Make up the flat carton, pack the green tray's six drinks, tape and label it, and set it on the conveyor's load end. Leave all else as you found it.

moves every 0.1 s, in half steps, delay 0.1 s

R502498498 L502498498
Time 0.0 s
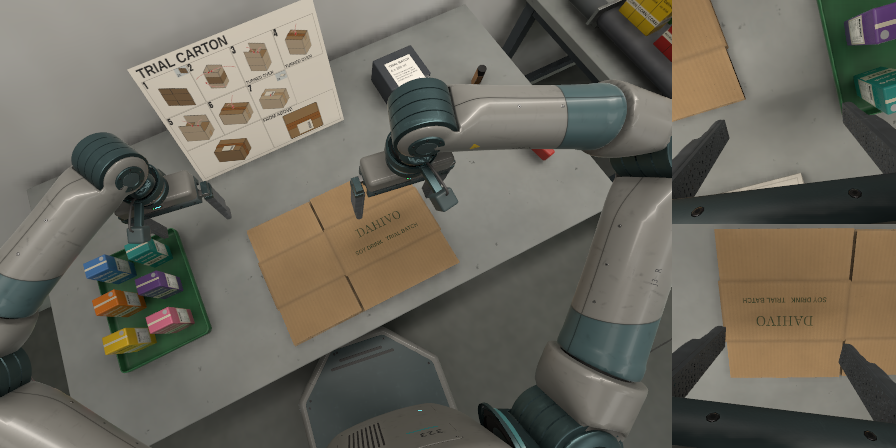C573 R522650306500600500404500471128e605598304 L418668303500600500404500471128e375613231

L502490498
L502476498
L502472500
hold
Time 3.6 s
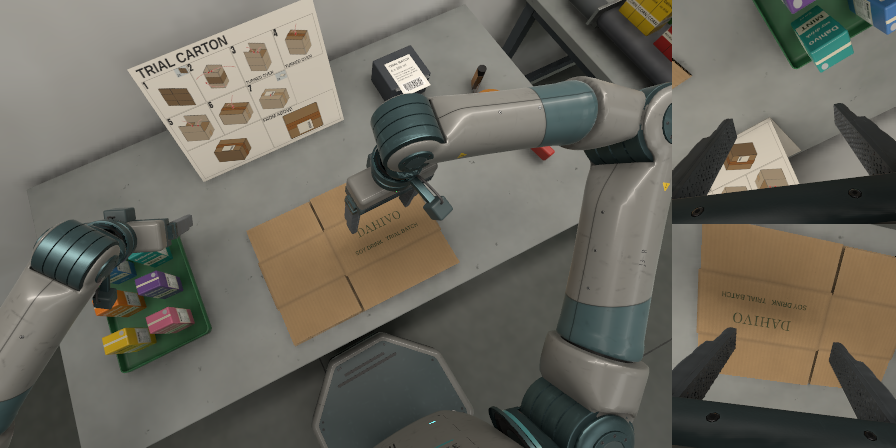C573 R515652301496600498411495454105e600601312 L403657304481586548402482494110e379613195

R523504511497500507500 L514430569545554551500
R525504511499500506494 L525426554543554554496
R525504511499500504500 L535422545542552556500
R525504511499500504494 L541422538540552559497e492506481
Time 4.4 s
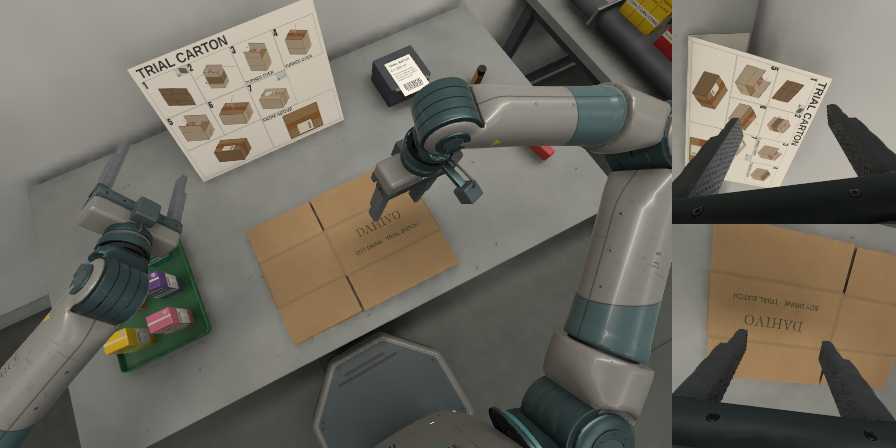C573 R523654306489599494412488455081e612608311 L413632323486538591445420524095e377616190

R523504511497500507500 L559434532535546564500
R523502511499500506494 L564440526533546564497
R523502511499500504500 L570446519534544566500
R523504511497500505494e527510492 L574452510534542566496
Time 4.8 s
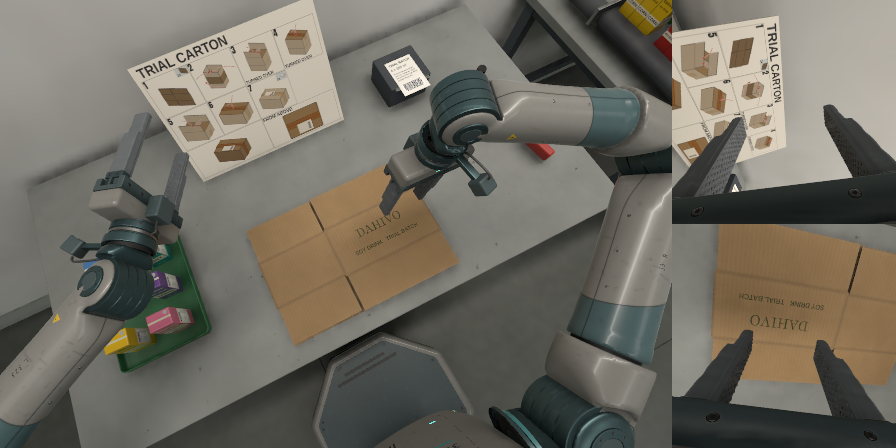C573 R527655308486599493412484455069e618611310 L423621329502516599487402516088e376617190

R523504511497500505500 L579458496536542566500
R523504511497500505495 L583464487536542566496
R523502511499502504500 L587474476534540566500
R523504511497502505494 L587482470534540568497
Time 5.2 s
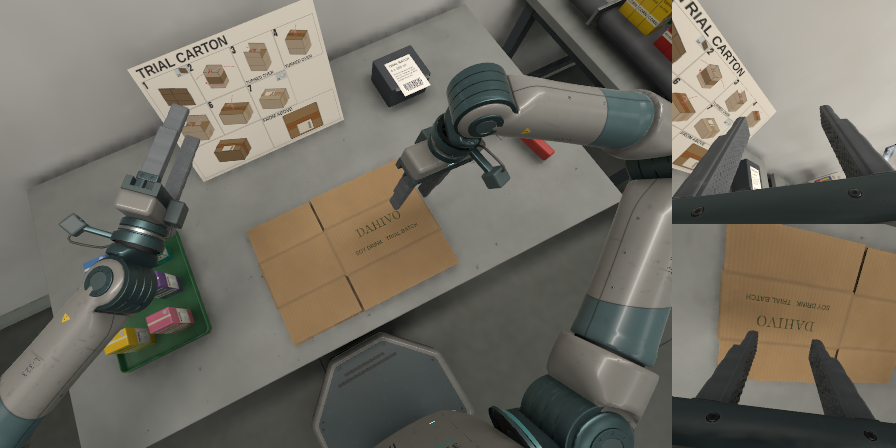C573 R531656311483598491412481456058e623613308 L437614329524501597529404494080e376618191

R523504511497502505500 L588492463534540568500
R523506511497500505495 L585500458536540568496
R523506511499500506500 L582510455536540566500
R521508510499500504496 L579520451536540566497
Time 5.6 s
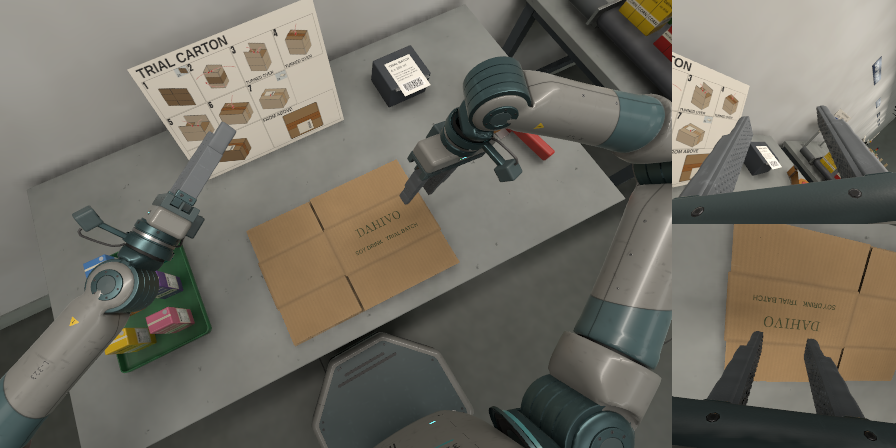C573 R535657313480597490413477457047e628616307 L452613323547497588560428465073e376618191

R521510510499500504500 L576528448536540566500
R521512510497500505497 L573534444536540566496
R519514510 L567542442534540566500
R519514510499500504500 L560550439534542566496
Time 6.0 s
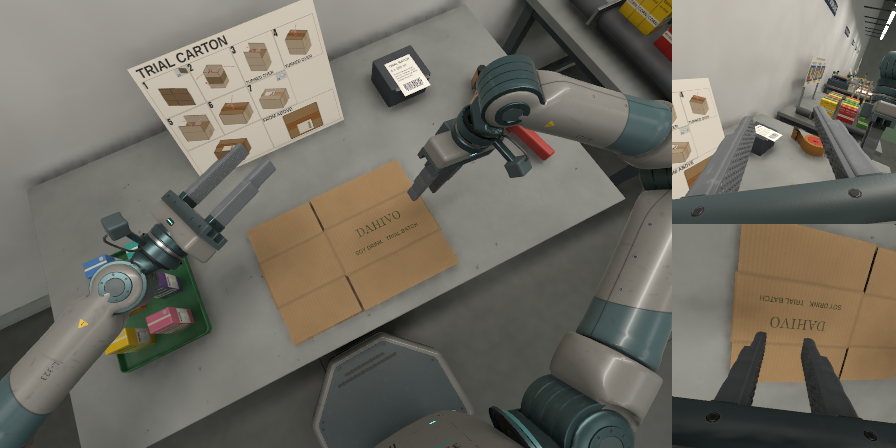C573 R539659315477597488413474457040e633619305 L465619314567503574570466438066e376618191

R518516508499500504500 L551558437536542566500
R518518508499502504496 L543564437536544566497
R516518507 L535570437536544566500
R513520505498500502500 L527574438533546564496
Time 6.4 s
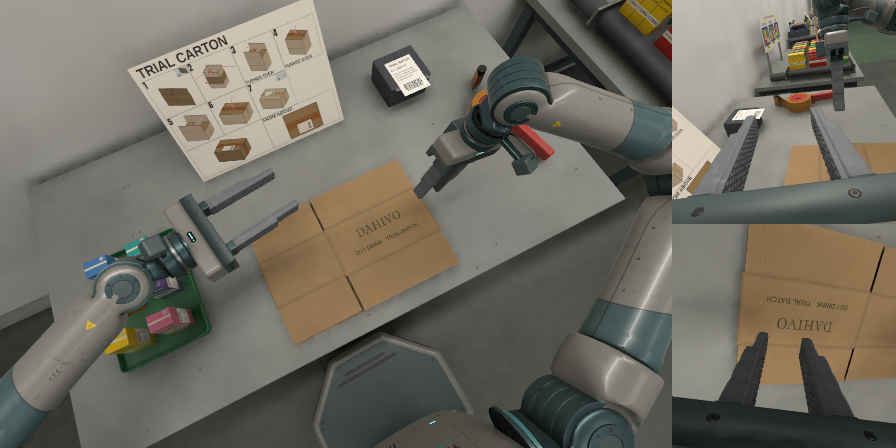C573 R542662317474596488414472458036e637622304 L474629304580519558557508418059e377618192

R513522505498500502500 L517578439531546565500
R512522506498500502500 L507582439531546565496
R512522506498500502500 L495584442531548565500
R511522504 L487586442529548565497e509482512
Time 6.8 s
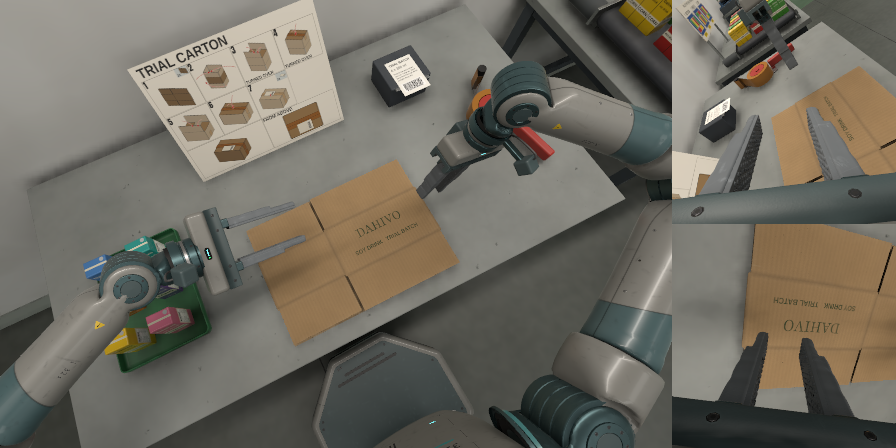C573 R544666319473595487414470458036e640625303 L477643294581541541523542412051e377617193

R511524504498500502500 L475586446527550564500e511476514
R509522504 L466584448527550564496
R509522504501500504500 L454582453525552564500
R509522504 L445580455523552564496
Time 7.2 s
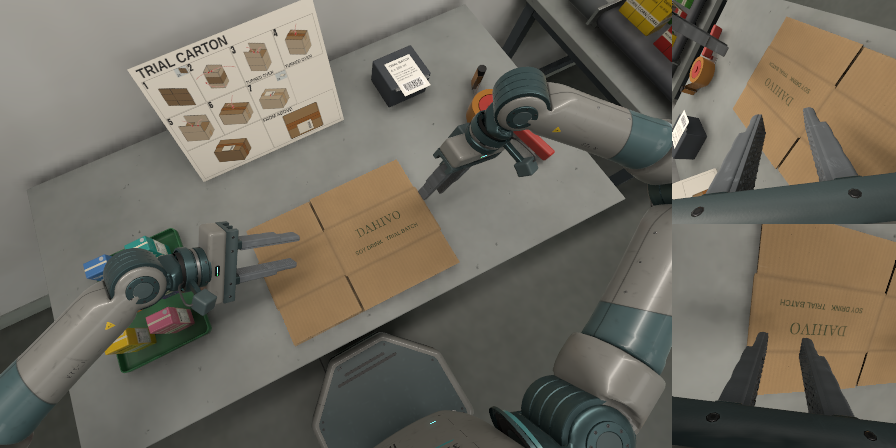C573 R546670320472595486415468458036e642627301 L473658284571565527478557421044e379614194

R511524504498502502500 L433574458519552565500
R509524504498502502500 L426570462517552566496e518466514
R509524504498500502500e509504494 L417564468515552566500
R509522502e511506493 L418556472512550563500
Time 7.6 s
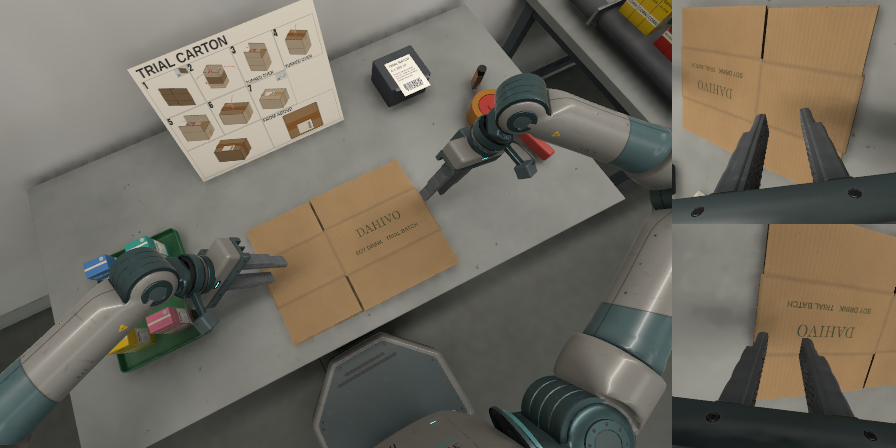C573 R547675321470594485415467459036e645630300 L461672278548586517434548442036e380610196

R506512501500500502500 L440536479508534545500
R504506499 L469516489503518524500
hold
hold
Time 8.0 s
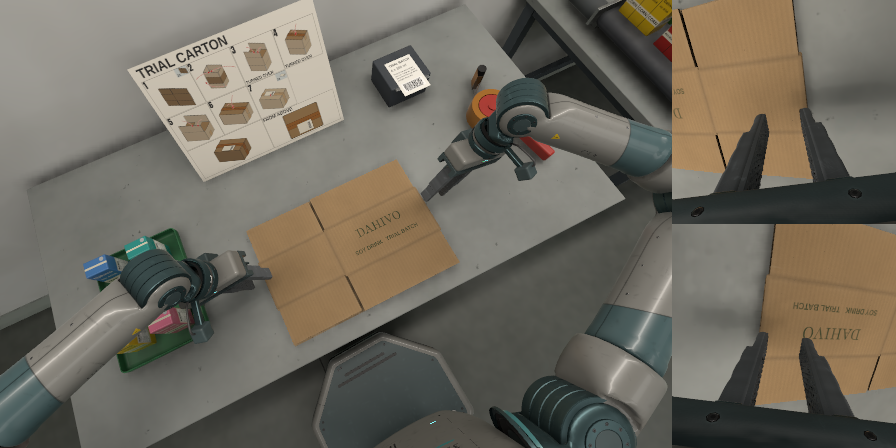C573 R549678321469594485415466459036e646631299 L452678274528595514414532459036e382605197

L500498498
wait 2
R499496496
R499494496 L499498496
hold
R499496496
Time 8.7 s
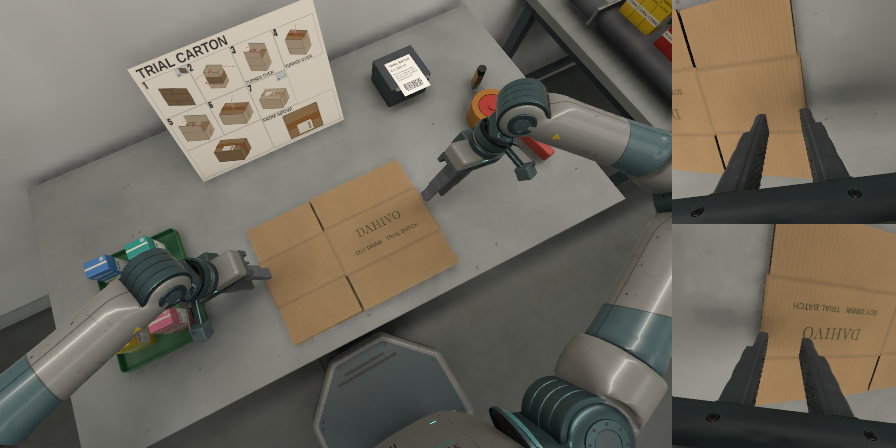C573 R549677321469594485415466459036e646631299 L452678275528595513414531459036e383605197

hold
hold
R499534494 L504536499
R496568493 L506574499
R496592491 L510600498
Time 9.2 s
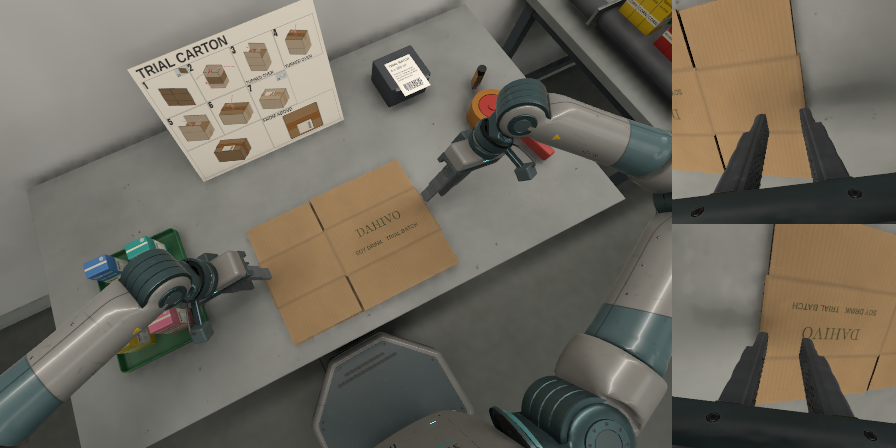C573 R548678321469594485415466459036e646631299 L452679274528595514414531459036e382606197

R496590491 L508596498e498544525
R498570492500502500500 L508574498500500502500
R498548492 L506550499
R499524496 L504526499
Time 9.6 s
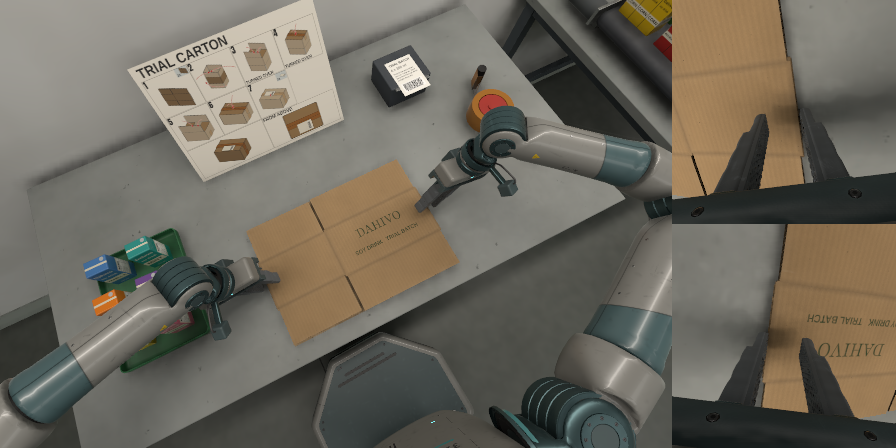C573 R548694320469594485415466459036e647637299 L453696275528595513414531459036e382613201

R499510496 L502512498
hold
hold
hold
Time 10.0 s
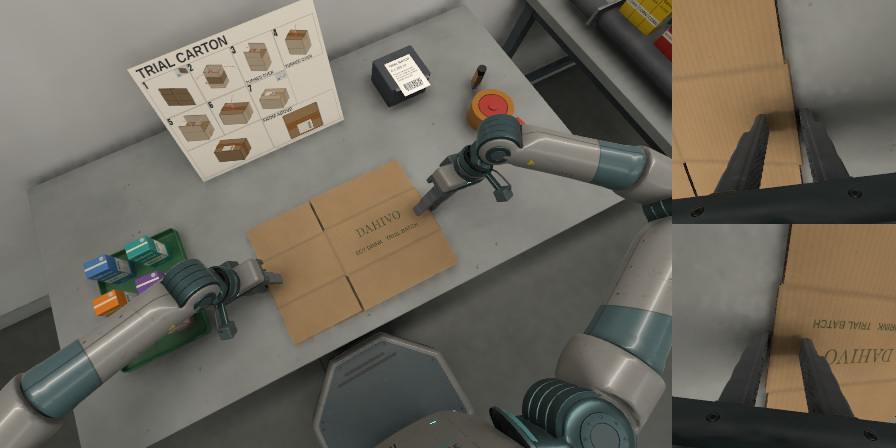C573 R548697319469594485415466460036e648638298 L454699275527595513414530459036e382615203

R495496497 L504502499
R491496496500498500500 L509500502
R489496496 L511498504
R489494496 L513496503502500498500
R490486494499500504500 L511486504505500493500
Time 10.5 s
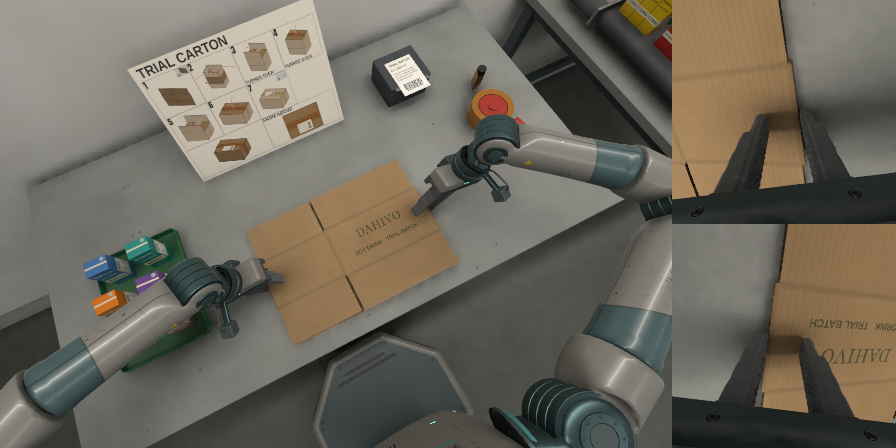C573 R546697319469594485415466459036e647638299 L455699275527595513414530459036e383614204

R488472492497500507500e500492500 L511474504507500486500
R485462489495500513500e507490494 L513458503510500479500
R483458489493500516500 L515450505511500477500
R483460489491500516500 L515450505513500476500
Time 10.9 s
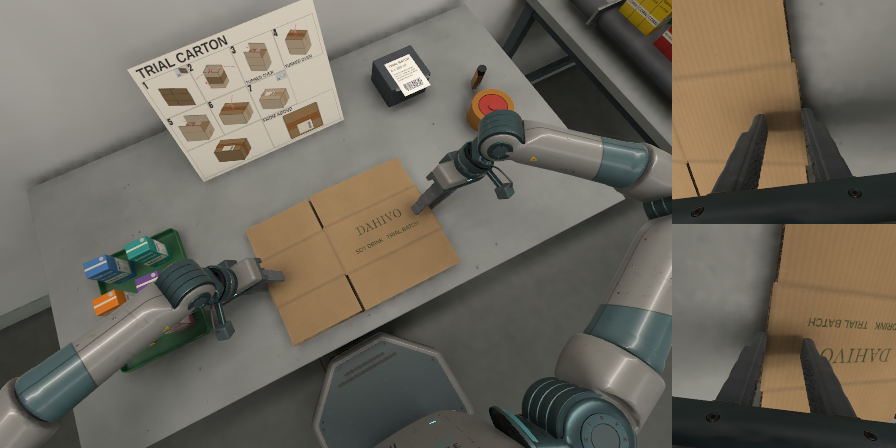C573 R546693319466593484416463460039e647637299 L455695276533593516416537460039e381615201

R486462491493500516500 L518454506511500477507
R495464495494498518500 L525456509513500475500
R504462501492498518500 L532454513514502472500
R507458503490500521500 L534450513515502468500e484530473
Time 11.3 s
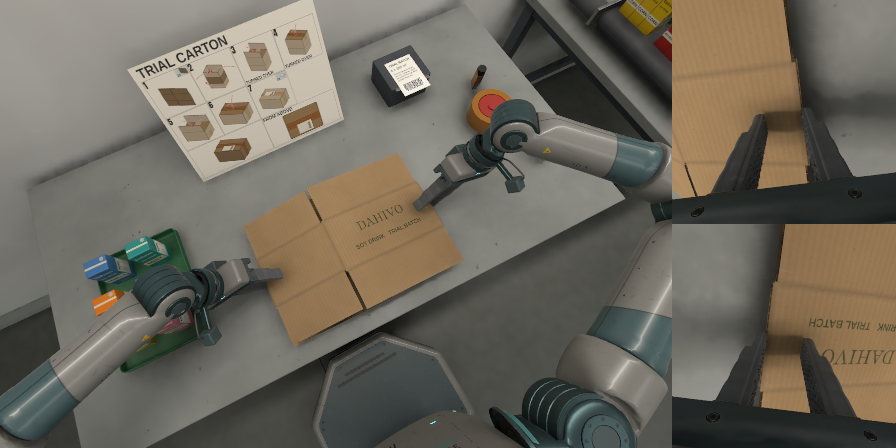C573 R546687319460590481419455461038e650636297 L457687276543588521421548462039e378617195

R504452499489500523500 L531446511516502463500e483536469
R497446497489500525500 L527442510520500461500
R495442495489500525500 L527440510519500459500
R490442494489500525500 L527438510521500458500
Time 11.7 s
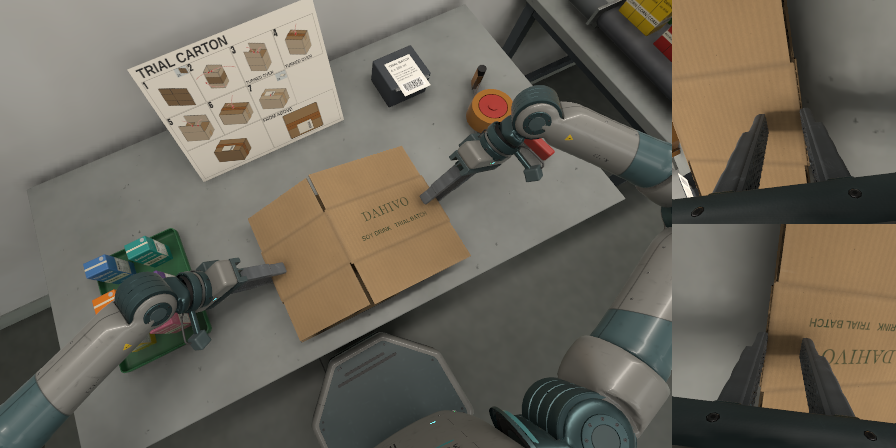C573 R547679320449583476426444464037e653637294 L461679278560575529432566468037e375622189

R490446494489500523500 L525442509520500461500
R492460494492500518500 L518460506514500472500
L509478502507500484510
hold
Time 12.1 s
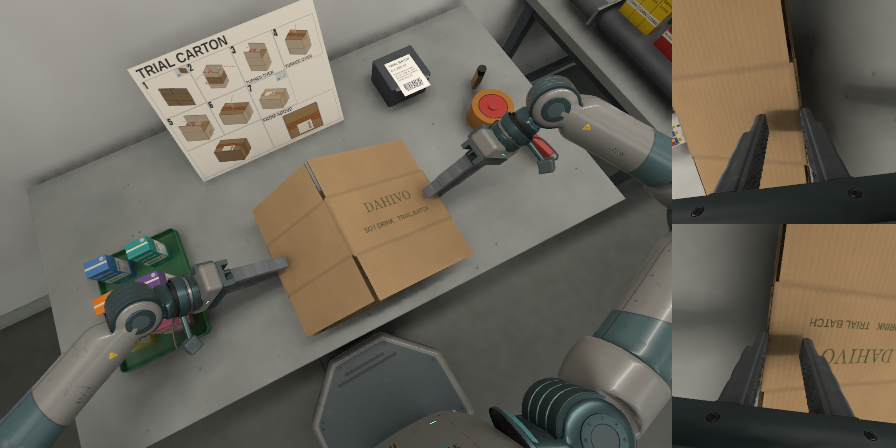C573 R546671319440575471433433468037e656637292 L465670280573559535447581475036e372631183

L502496500502500498489
hold
L502498498
hold
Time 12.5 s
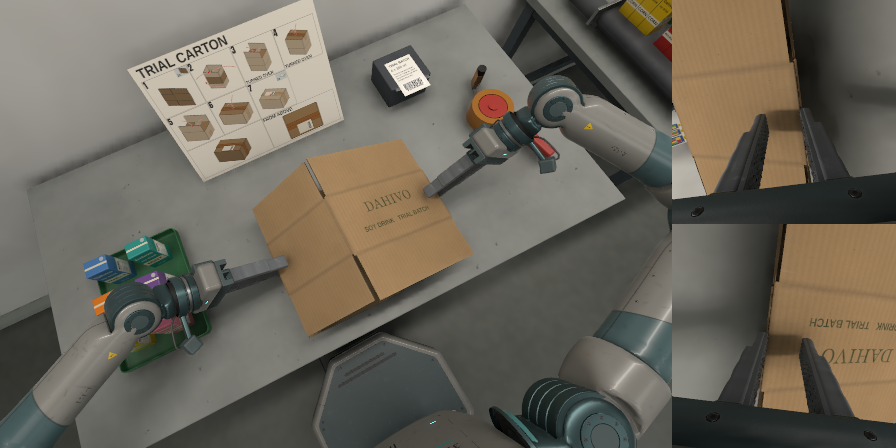C573 R546670319439574471433433468037e656637291 L465670280574557536448582475036e372632183

hold
R493466497487500499500 L503466503493500487500
R490436500474500496500e462478533 L506434507486500474500e503504514
R484418504466500493500 L506418515478498466500e505506523
R483420506461500490500 L506422517473498463500e506506527
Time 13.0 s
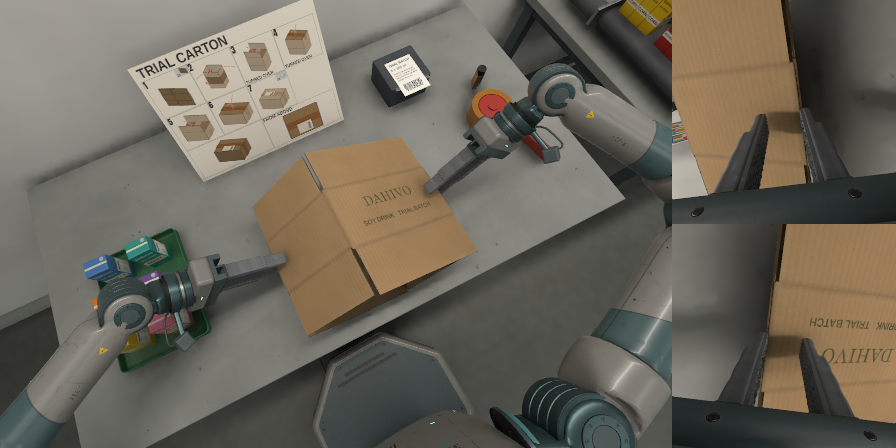C573 R545664319440572465432431474037e654636293 L465663281578553533455585471036e372632184

R481426508458502489500 L507428521471496464500
R482430510457502489500 L507430523469496464500
R482438510457502489500 L508438525469494464500
R482446510458504489500 L506446527470494466500
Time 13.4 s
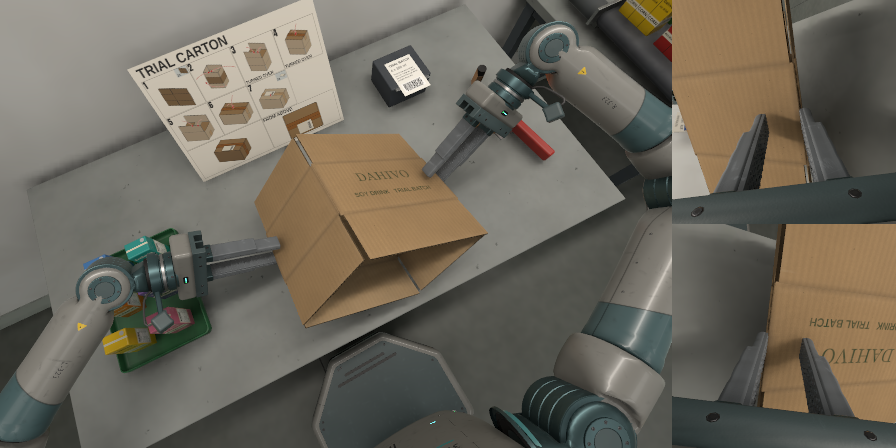C573 R543652322445565448427432492037e643631301 L466651285588540527475585455036e373633188

R484456504458510489500 L502456536470500468500
R489460496461518490500 L501460547471506470500
R494468491461524490500 L500468555469510470500e533520581
R496472491461526492500 L501474559469510470500e540518587
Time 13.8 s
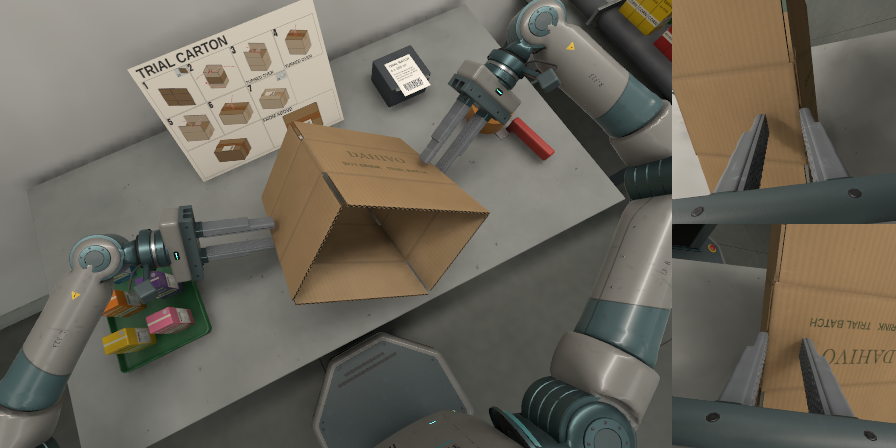C573 R540645322445555437423438513037e635630306 L466644292594527520490579439036e376636197

R493480489461526492500e513506493 L501480559467510473500
R492486492461526492500 L501486559468508475500
R490490492461526492500 L503490559466506475500
R490500492462526494500 L503500557466504477500
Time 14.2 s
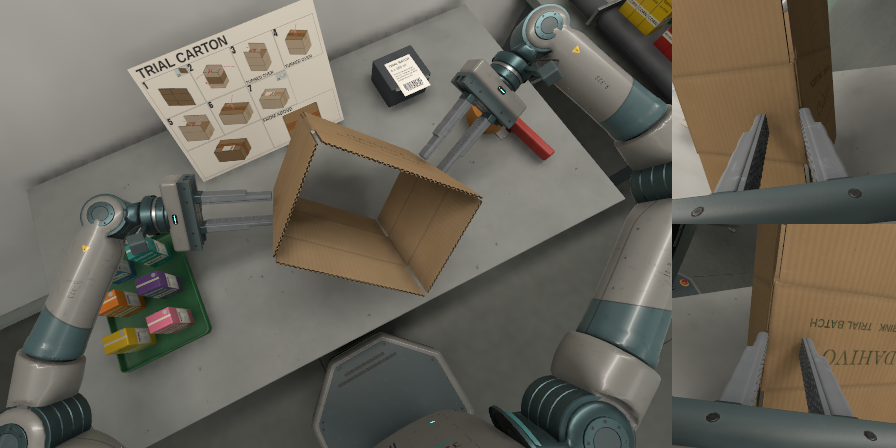C573 R539641321437543435424448539036e638630304 L466641303598514510498566425036e383638211

R490506492460524495500 L505506556465504479500
R488510492460524497500 L507512556463504482500
R488518492460526497500 L508518554462504486500
R488522492461526499500 L510524551460502489500
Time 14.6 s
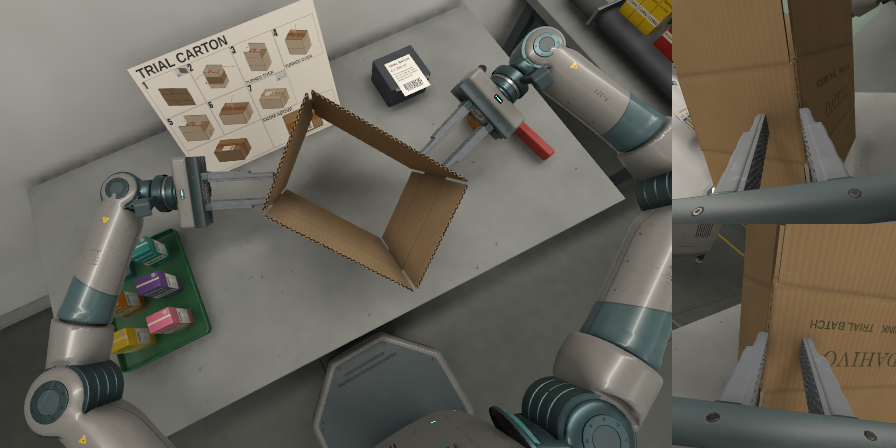C573 R538643321429530436430463561036e643634302 L466643313600504505502548412036e391642223

R486530493461526501500 L511530549460500489500
R484534493461526501500 L513538546461496490500
R484540491462526503500 L512542544461492492500
R484544491462526503500 L514546542460490497500
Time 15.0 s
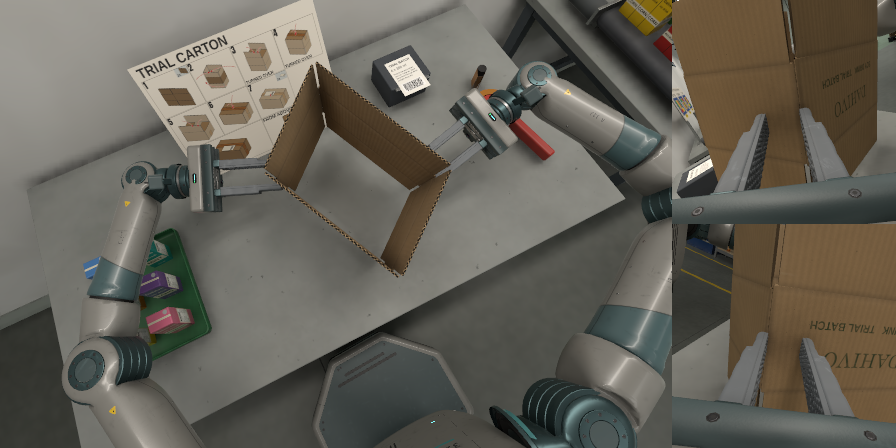C573 R535649320420515443441480578036e649639298 L468649322600499505505525403036e399646233

R483548489462526505500 L515550540461488499500
R481548488464528504500 L517550539466488502500
R476542483476536503500 L523544540476484501500
R469534480488540503500 L531534538488484501500e515510513
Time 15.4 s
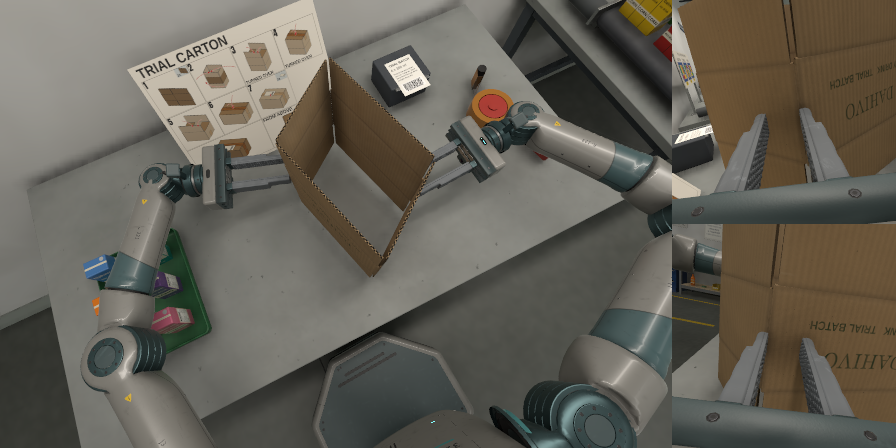C573 R532657318411502455455498589036e654645293 L470657330599499512512504401036e403650236

R460526487498532500500e518504481 L541526519496486501500
R452520499e490502510 L548520501
R463512507 L535514492
R479504505500502500500
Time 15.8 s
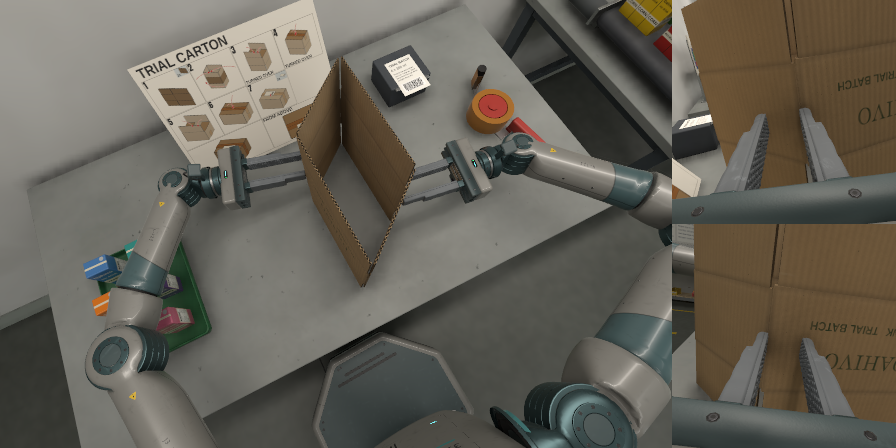C573 R526662317405500470470500595036e659646288 L477662334598500519519500402036e404651237

hold
hold
hold
R501498496 L498498498
R520498489 L479498505
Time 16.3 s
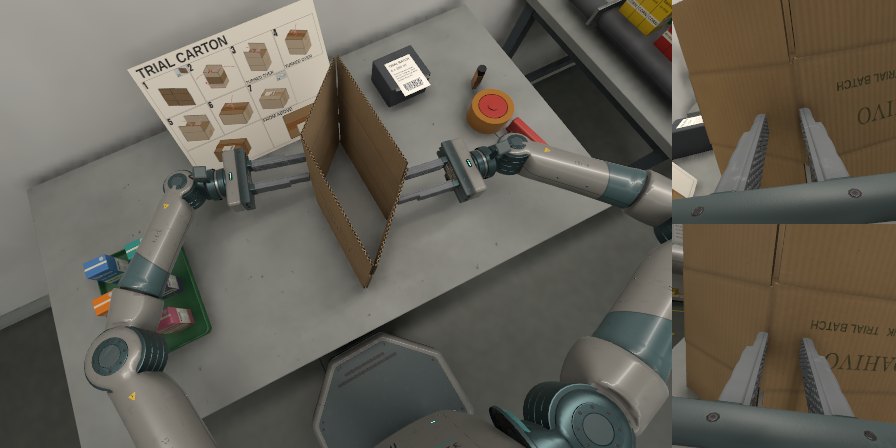C573 R524663318404500470470500596036e658646290 L479663333598500519519500402036e403652236

R541498482 L458496512
R558498476 L442496517
R562498474 L439496520
R562498474 L437498521
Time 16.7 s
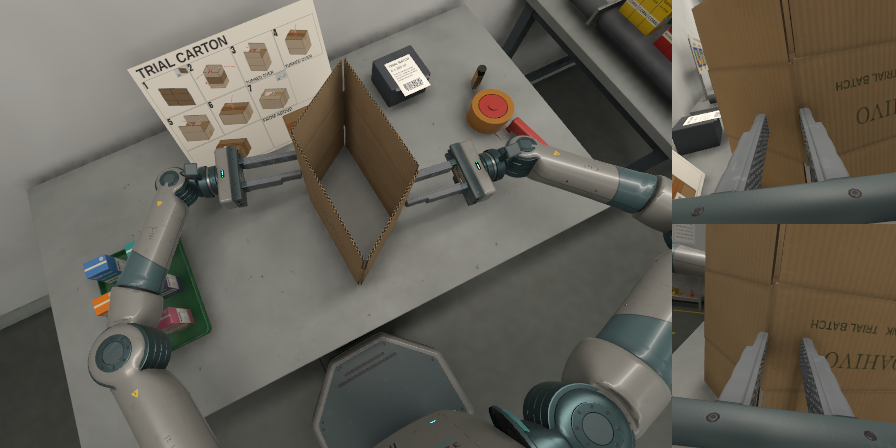C573 R530663316404500471471500596036e662646285 L473663335598500519519500402036e405652238

R563496479 L438496514
R567486499 L436488490
R570476517 L439478465
R550478519 L454478461
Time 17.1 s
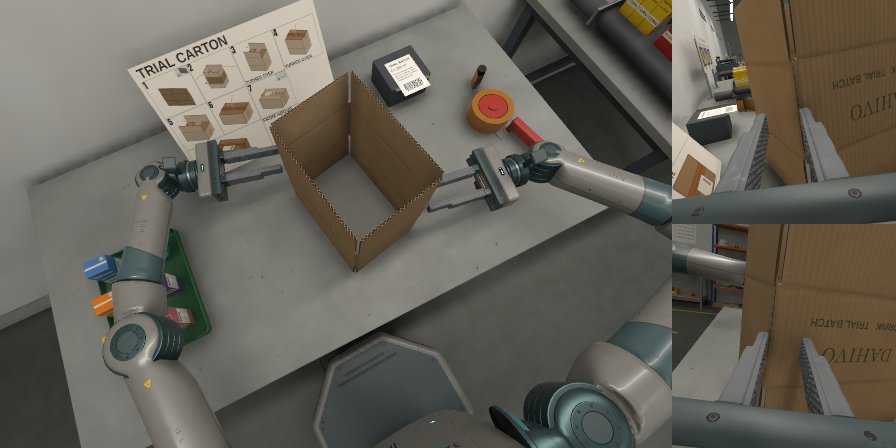C573 R542662313404500471471500596036e669645277 L462662338598500519519500402036e409652241

L476486475
hold
hold
R500498498
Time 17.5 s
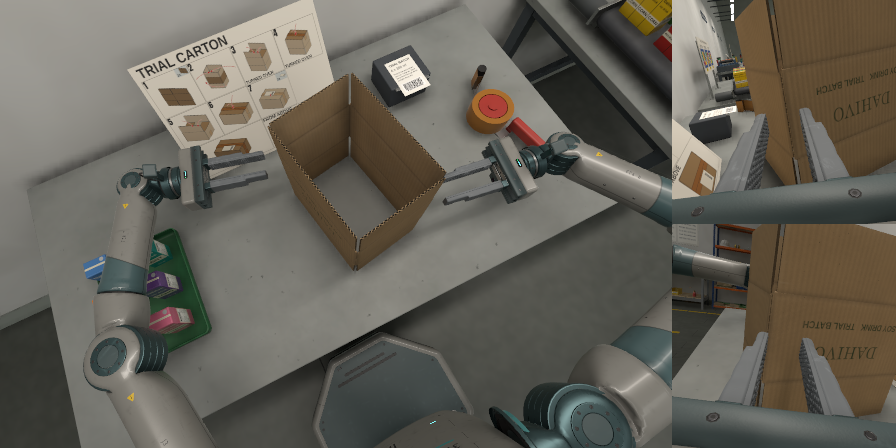C573 R548660316404500471471500596036e670644275 L456660334598501519519500402036e403651237

hold
R499492496e497494505 L499492496e508492506
R500486498e497486505 L499486496e508484506
R500476498e497476505 L499474496e508476506
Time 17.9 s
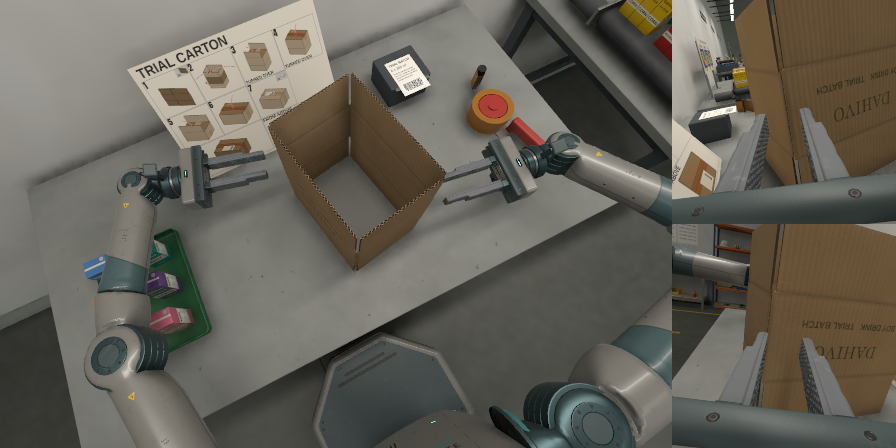C573 R548660316404500471471500596036e670644275 L456660334598500519519500402036e404650237

R499466496e497468505 L501466496e507470505
R499456496e497458505 L499456496e507460505
R499444496e497448505 L499446496e508450506
R500436498e497442505 L499438496e506442507
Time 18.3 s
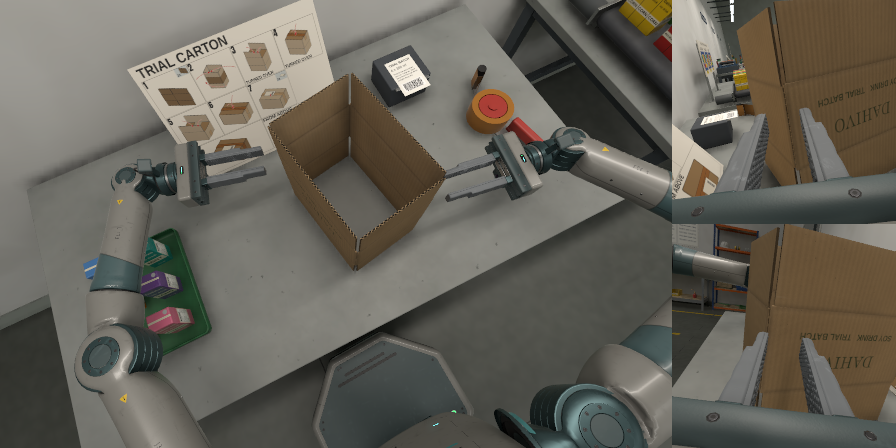C573 R548654316404500471471500596036e670638275 L456654334598500519519500402036e404645237

R500428498e498442502 L501430496e505440505
R500432498e498444502 L501432496e505442505
R499438496e497446505 L499436496e505444505
R499444496e497448505 L499442496e508448506
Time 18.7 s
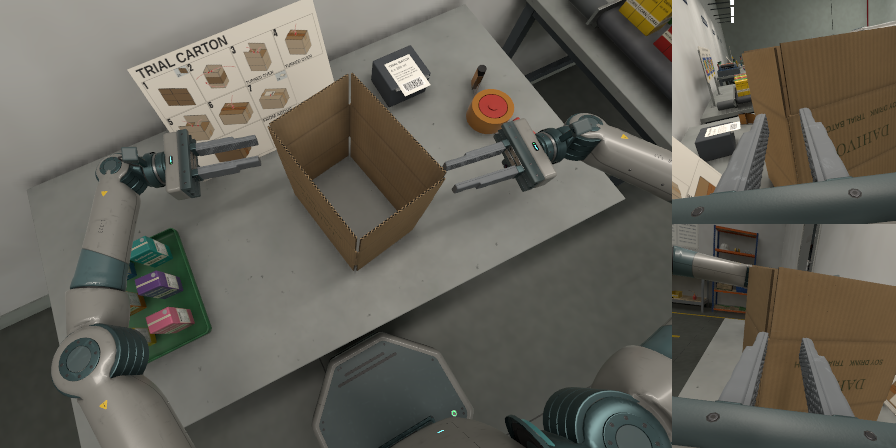C573 R548643316404500471471500596036e670628275 L456643334598500519519500402036e403634237

R500444498e497448505 L499444496e508450506
R500444498e497448505 L501444496e508448506
R500444498e497446505 L501444496e508448506
R499442496e497444505 L499444496e508446506
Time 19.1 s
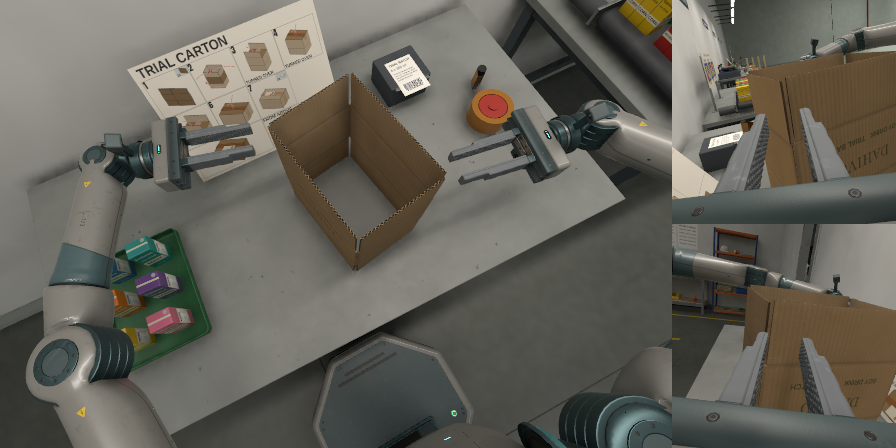C573 R548633316404500471471500596036e670619274 L456633334598500519519500402036e403624237

R499442496e497444505 L499442496e508446506
R497440497e497444505 L499442496e508446506
R499442496e497446505 L501440496e508446506
R499442496e497446505 L501442496e508448506
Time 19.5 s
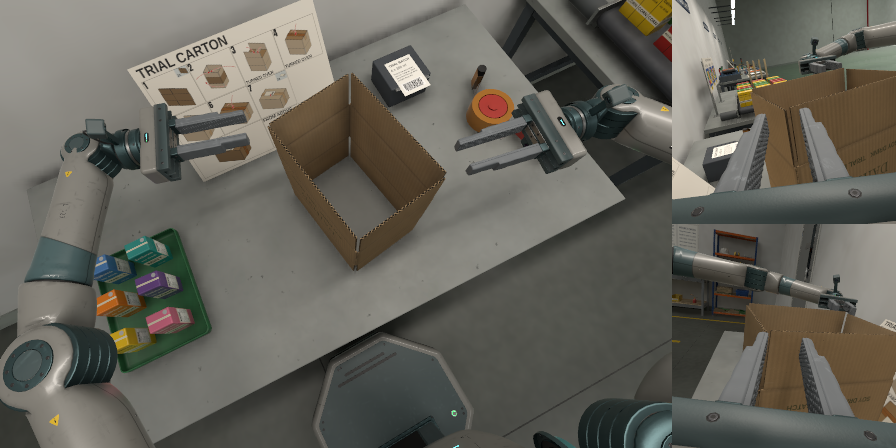C573 R548623316404500471471500596036e671609274 L456624334598500519519500402036e403614237

R499444496e497446505 L499442496e508448506
R500444498e495446505 L499444496e508448506
R500440498e495446505 L499442496e508446506
R500442498e495446505 L499442496e508448506
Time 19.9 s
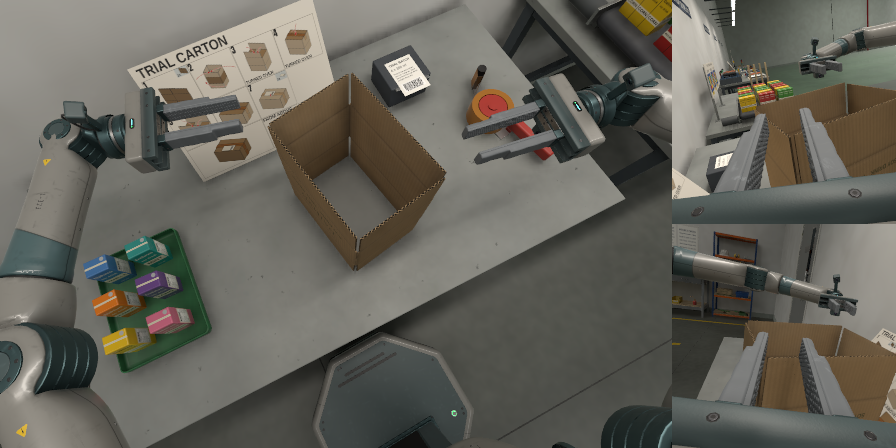C573 R548614316404500471471500596036e671599274 L456614334598500519519500402036e403605237

R499442496e497446505 L499442496e508448506
R499444496e497448505 L499444496e508450506
R499448496e495452505 L501448496e508452506
R499452496e495454507 L501452496e508456506
